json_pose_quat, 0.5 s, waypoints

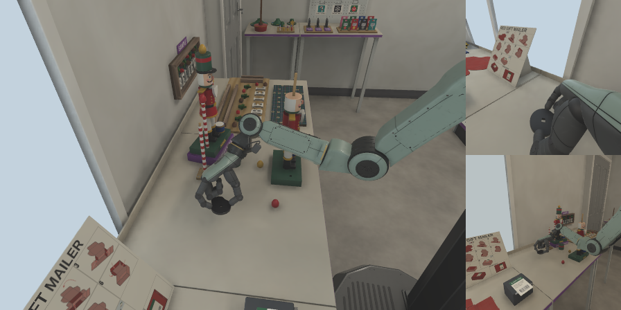R 685 74 81, -19 46 -87, 92 38 0, 32, tips 21 21 133, 21 91 134, 8 54 77, -14 51 69. Base. Camera 500 655 739, 19 -77 -61, -98 -21 -3
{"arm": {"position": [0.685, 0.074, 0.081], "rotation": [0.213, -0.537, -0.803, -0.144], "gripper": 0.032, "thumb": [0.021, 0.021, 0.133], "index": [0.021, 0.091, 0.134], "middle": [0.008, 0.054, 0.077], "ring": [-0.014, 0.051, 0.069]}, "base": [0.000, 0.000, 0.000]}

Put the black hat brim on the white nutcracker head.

{"arm": {"position": [0.684, 0.075, 0.130], "rotation": [0.214, -0.537, -0.803, -0.144], "gripper": 0.017, "thumb": [0.022, 0.031, 0.131], "index": [0.022, 0.082, 0.132], "middle": [0.008, 0.054, 0.076], "ring": [-0.014, 0.051, 0.068]}}
